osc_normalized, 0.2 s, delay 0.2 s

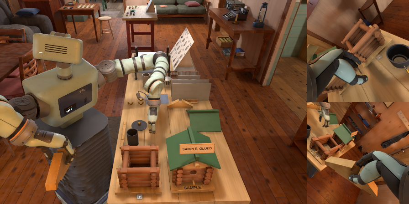R 528 -291 380, 0 0 -100, 71 70 0, 20, tips 13 22 105, 18 54 105, 3 54 105. L 486 158 151, -9 12 -99, -62 77 14, 35, tips 12 -16 104, 18 -63 105, 3 -63 105. Base. Camera 960 -430 836, -51 64 -58, 79 62 0

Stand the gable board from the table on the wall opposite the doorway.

[0.000, 0.000, 0.000, 0.000, 0.000, 0.000, 0.88, -0.006, -0.006, 0.000, 0.000, 0.000, 0.000, 0.000, 0.000, 0.000, -0.063, 0.322, -0.048, 0.043, 0.032, 0.000, 0.12, 0.000, 0.000, 0.000, 0.000, 0.000, 0.000, 0.000, 0.000, 0.000, 0.000, 0.000, 0.000]
